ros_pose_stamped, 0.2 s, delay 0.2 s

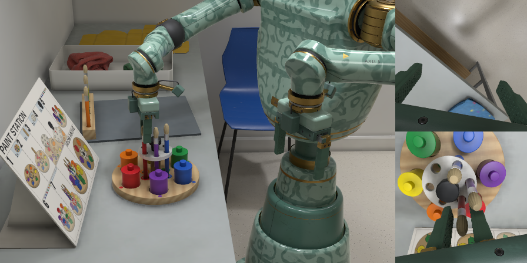R 523 -90 156, 3 -1 -100, 29 96 0, 25. L 410 370 272, 1 0 -100, 0 100 0, 110. Base. Camera 1136 1109 843, -49 -75 -45, -84 54 1
right_pose: {position: {x: 0.5232, y: -0.0902, z: 0.1559}, orientation: {x: 0.145, y: 0.989, z: -0.002, w: 0.013}}
right_gripper: {position: 0.0250}
left_pose: {position: {x: 0.4097, y: 0.3699, z: 0.2718}, orientation: {x: 0.000, y: 1.000, z: -0.001, w: 0.004}}
left_gripper: {position: 0.1100}
base: {forward: 0.0000, left: 0.0000, turn_left: 0.000}

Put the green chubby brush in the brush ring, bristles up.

right_pose: {position: {x: 0.5227, y: -0.0908, z: 0.1800}, orientation: {x: 0.145, y: 0.989, z: -0.002, w: 0.013}}
left_pose: {position: {x: 0.4096, y: 0.3698, z: 0.2719}, orientation: {x: 0.000, y: 1.000, z: -0.001, w: 0.004}}
base: {forward: 0.0001, left: -0.0001, turn_left: 0.000}
